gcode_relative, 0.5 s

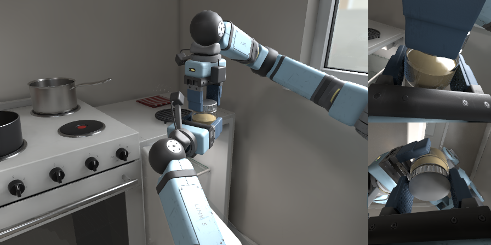R 483 -293 1086, 0 0 -100, -62 -79 0, 57. L 482 -296 1030, -43 -90 11, -90 43 0, 65. Camera 476 389 1285, 8 -93 -35, -100 -9 1

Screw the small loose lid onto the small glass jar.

T1 G91 G1 X-0.2 Y-0.3 Z-0.4 A0.0 B0.3 C-31.5 S47.6
T2 G91 G1 X0.0 Y0.0 Z0.0 A0.0 B0.0 C0.0 S55.2
